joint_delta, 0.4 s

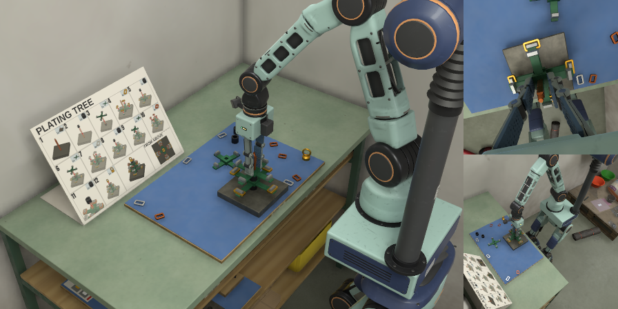R joints 16 21 18 123 -11 37 9, 426 -1 119, 0 0 -100, 0 -100 0, 27. Torso joints 378. Base. Camera -315 1052 1156, 48 -62 -61, -79 -61 0

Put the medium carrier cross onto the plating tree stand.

R498504498500498496502514 B500500500
